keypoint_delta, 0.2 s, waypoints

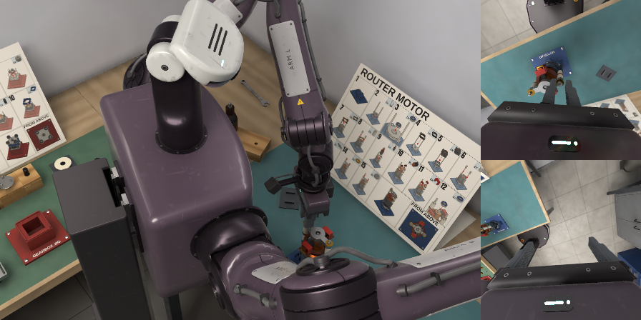R 386 810 320, 0 100 0, 39 0 -92, 110. L 144 1085 779, 0 100 -1, -22 1 98, 18. Base. Camera 1269, 0 75 66, 100 0 0

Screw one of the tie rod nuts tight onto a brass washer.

R501500500499501499499501499 L501501499492499505506499497 B500500500
